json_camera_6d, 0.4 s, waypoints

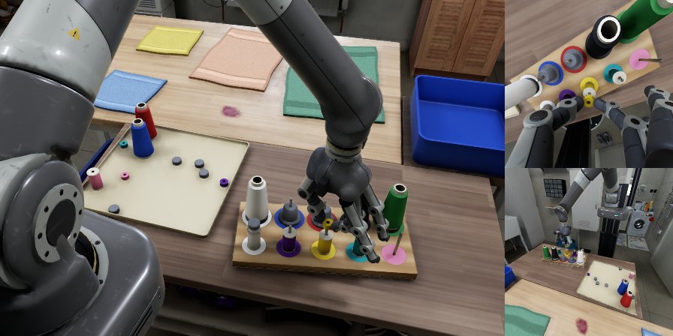R 151 100 885, -1 72 69, 80 42 -43, 15, tips 0 -21 176, 30 103 172, 0 18 178, -30 110 169. Base. Camera 1620, 0 -73 -68
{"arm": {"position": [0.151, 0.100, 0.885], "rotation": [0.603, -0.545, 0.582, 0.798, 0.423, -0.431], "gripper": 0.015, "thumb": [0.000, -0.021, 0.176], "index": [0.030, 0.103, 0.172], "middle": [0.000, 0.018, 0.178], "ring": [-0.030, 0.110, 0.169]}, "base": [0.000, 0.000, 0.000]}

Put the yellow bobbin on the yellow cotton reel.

{"arm": {"position": [0.151, 0.106, 0.891], "rotation": [0.602, -0.548, 0.580, 0.798, 0.428, -0.424], "gripper": 0.001, "thumb": [0.000, -0.016, 0.175], "index": [0.030, 0.103, 0.172], "middle": [0.000, 0.010, 0.176], "ring": [-0.030, 0.112, 0.168]}, "base": [0.000, 0.000, 0.000]}
